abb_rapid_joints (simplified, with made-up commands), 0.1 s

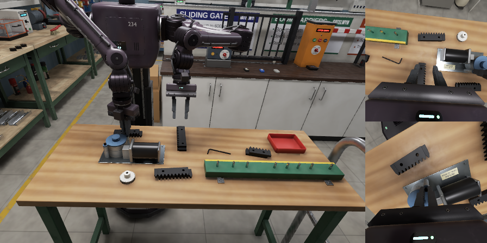R joints 120 -7 -135 95 -38 25 -148, 444 37 83, 0 1 -100, 33 94 1, 8. L joints 83 69 -79 129 -84 -18 -32, 449 251 167, 38 0 -93, 0 -100 1, 35. Torso joints 778. Base. Camera 1147 228 587, -84 4 -54, 2 100 5
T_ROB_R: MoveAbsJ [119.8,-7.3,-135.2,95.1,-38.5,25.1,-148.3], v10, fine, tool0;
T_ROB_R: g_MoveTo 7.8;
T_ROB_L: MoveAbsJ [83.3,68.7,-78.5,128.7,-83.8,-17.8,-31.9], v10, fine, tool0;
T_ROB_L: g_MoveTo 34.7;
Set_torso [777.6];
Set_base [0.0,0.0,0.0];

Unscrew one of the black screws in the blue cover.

T_ROB_R: MoveAbsJ [119.7,-7.3,-135.2,95.1,-38.5,25.1,-148.2], v10, fine, tool0;
T_ROB_R: g_MoveTo 18.8;
Set_base [-0.1,0.1,0.0];
